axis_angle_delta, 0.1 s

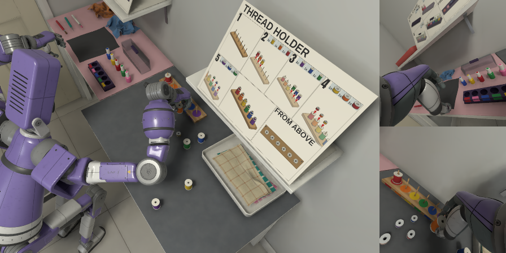R 616 -357 105, 3 -1 -100, 96 -28 4, 21, tips 15 24 124, 21 62 125, 3 58 126, -13 54 122. L 519 245 202, 34 3 -94, -94 -8 -34, 40, tips 15 -19 124, 21 -74 126, 4 -74 125, -13 -74 122. Base. Camera -9 -814 1081, 47 31 -83, 55 -84 0

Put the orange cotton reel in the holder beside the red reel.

right position: 2.2 2.8 1.1; rotation: 0.00 0.00 1.00 0.5; gripper: 0.6; thumb: 0.1 0.9 -0.1; index: 0.0 -0.6 -0.2; middle: 0.0 -0.4 -0.1; ring: 0.0 0.1 0.0
left position: 0.0 0.0 0.0; gripper: 4.0; thumb: 0.0 0.0 0.0; index: 0.0 0.1 0.0; middle: 0.0 0.1 0.0; ring: 0.0 0.0 0.0
base: 0.0 0.0 0.0
